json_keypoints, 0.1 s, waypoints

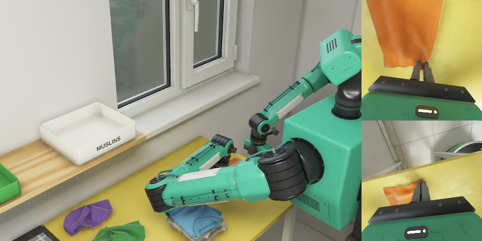R 502 -209 796, 0 0 -100, -100 0 0, 2. L 498 23 795, 1 0 -100, -100 0 -1, 9. Base. Camera -458 1077 1907, 65 -58 -49, -67 -75 0
{"right": {"points": [502.2, -209.6, 915.6, 513.3, -209.1, 795.6, 491.3, -209.2, 795.6]}, "left": {"points": [496.8, 22.6, 914.5, 483.4, 23.2, 794.3, 512.8, 23.1, 794.7]}, "base": [0.0, 0.0, 0.000]}

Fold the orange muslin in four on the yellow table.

{"right": {"points": [510.2, -207.6, 941.3, 521.6, -207.0, 821.3, 498.5, -207.1, 821.4]}, "left": {"points": [504.0, 25.0, 939.7, 492.0, 26.3, 819.6, 518.1, 26.2, 819.8]}, "base": [0.0, 0.1, 0.000]}
